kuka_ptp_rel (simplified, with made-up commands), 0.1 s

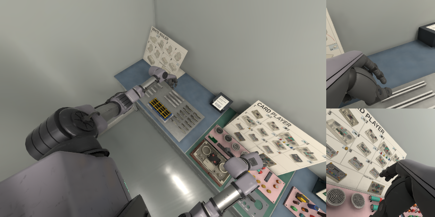R joints 12 -4 90 150 47 -156, 619 -190 138, 34 -19 -92, 88 -27 38, 96, tips 15 -12 123, 26 105 124, 5 106 125, -16 106 122, -40 102 103. L joints 19 31 66 53 -52 -2, 569 473 98, 7 -37 -93, -98 -19 0, 0, tips 23 -33 125, 22 -60 126, 5 -28 95, -11 -33 67, -26 -32 62. Torso joints 578. Base. Camera 193 51 869, 23 36 -90, 84 -55 0

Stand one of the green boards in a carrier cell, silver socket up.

R: PTP_REL {A1 0.00, A2 0.34, A3 0.09, A4 0.29, A5 0.07, A6 -0.09}
L: PTP_REL {A1 -0.15, A2 -0.24, A3 0.22, A4 -0.22, A5 0.05, A6 0.23}
L: SET_middle({middle_x 0.0, middle_y -0.2, middle_z -1.9})
SET_base({forward 0.0, left -3.7, turn_left -0.04})
